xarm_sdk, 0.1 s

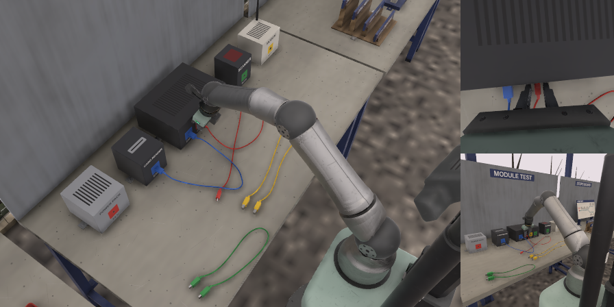R 721 -146 53, 33 -11 -94, -1 -99 12, 24. Camera 73 654 1217, 34 -51 -79, -83 -56 1
arm.set_servo_cartesian([720.9, -146.0, 53.4, 173.0, -19.1, 1.7])
arm.set_gripper_position(182)

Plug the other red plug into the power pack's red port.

arm.set_servo_cartesian([717.0, -143.8, 64.4, 173.0, -19.1, 1.7])
